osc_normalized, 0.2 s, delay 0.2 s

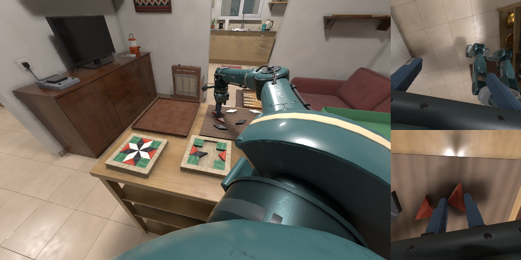R 424 -670 34, 2 0 -100, 68 -74 1, 28. L 262 401 379, 0 0 -100, 0 -100 0, 110. Base. Head -50 40. Camera 84 -65 469, 49 -59 -64, -77 -64 0

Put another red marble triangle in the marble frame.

[-0.088, 0.182, 0.096, 0.002, 0.003, -0.057, 0.64, 0.000, 0.000, 0.000, 0.000, 0.000, 0.000, -1.00, 0.000, 0.000, 0.000, 0.000, 0.000]
